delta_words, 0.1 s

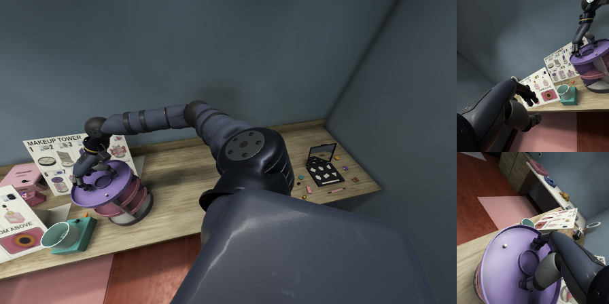R -480 510 291, -1 100 -1, -80 -1 -60, 74, tips 15 1 124, 24 90 126, 6 89 125, -10 41 60, -22 40 55. L -498 400 -138, -29 90 31, 62 43 -66, 22, tips 15 -29 124, 24 -65 125, 6 -65 125, -10 -41 66, -21 -39 60. Base. Head -73 50. Camera 761, 0 76 65, 100 0 0

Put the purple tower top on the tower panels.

R right 1 down 1 tipaway 0 open 2t500499500i500500500m500501500r500499505l501498502 L right 0t500500500i500500500m500500500r500500500l500500500 B500500500
